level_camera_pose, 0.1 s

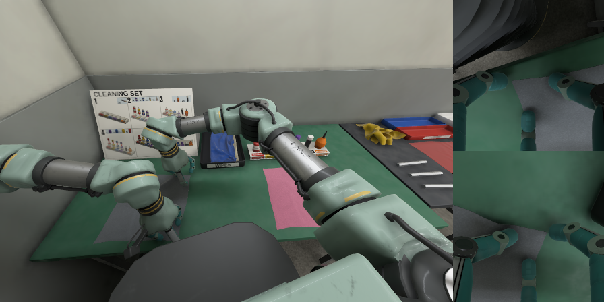R -171 491 378, 9 99 9, 98 -7 -20, 42, tips 0 -23 146, 29 17 147, -27 16 148. L -165 492 163, 9 99 -9, -97 6 -25, 52, tips 0 34 147, 30 -18 146, -30 -17 146. Base. Head -17 43. Camera 510, 0 68 73, 100 0 0
R457623344509599509598493480042t500500500i500500500m500500500 L459623291509599491403506475052t500500500i500500500m500500500 B500500500 E500500

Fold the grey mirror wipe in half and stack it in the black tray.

R457624345509599511598493480038m505497500 L459624291510599490404507475038t500486500m507504502
